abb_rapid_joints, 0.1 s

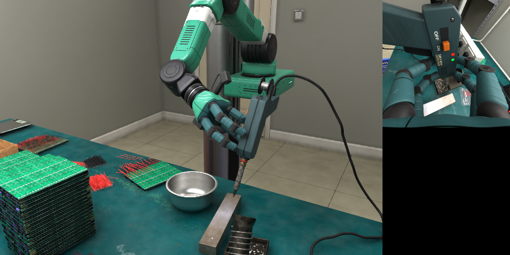R joints 88 57 80 89 59 -65, 301 -654 230, 87 -30 -39, -17 -92 34, 34, tips 18 -26 146, 18 24 146, -18 22 146, -18 -22 146. Torso joints 806. Camera 560 -1223 478, -53 78 -33, 83 56 -3
MoveAbsJ [87.8,57.3,80.2,89.1,59.3,-64.8], vmax, fine, tool0;
g_MoveTo 34.2;
Set_thumb [18.2,-26.3,146.0];
Set_index [18.4,23.9,145.7];
Set_middle [-18.4,22.1,145.9];
Set_ring [-18.4,-21.9,146.3];
Set_torso [805.8];

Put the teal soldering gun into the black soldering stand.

MoveAbsJ [88.0,61.9,77.0,98.1,67.1,-72.7], vmax, fine, tool0;
g_MoveTo 19.5;
Set_thumb [18.4,-2.1,137.2];
Set_index [18.4,-8.2,130.7];
Set_middle [-18.4,-11.2,130.7];
Set_ring [-18.4,12.6,128.9];
